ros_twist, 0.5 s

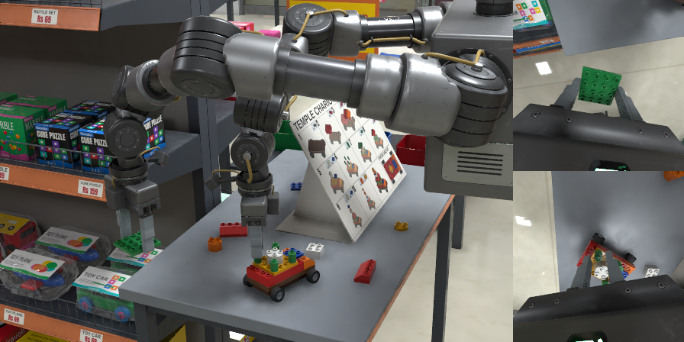R 454 125 89, 0 0 -100, 28 -96 0, 26. L 640 261 150, 0 0 -100, -88 47 0, 63. Base. Camera -15 1354 788, 33 -87 -38, -94 -34 -4

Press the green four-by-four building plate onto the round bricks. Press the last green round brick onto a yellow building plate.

right_twist: {linear: {x: 0.102, y: -0.158, z: 0.022}, angular: {x: 0.00, y: 0.00, z: -0.96}}
right_gripper: {position: 0.084}
left_twist: {linear: {x: -0.068, y: -0.044, z: -0.006}, angular: {x: 0.00, y: 0.00, z: 0.00}}
left_gripper: {position: 0.053}
cmd_vel: {linear: {x: 0.000, y: 0.000}, angular: {z: 0.000}}
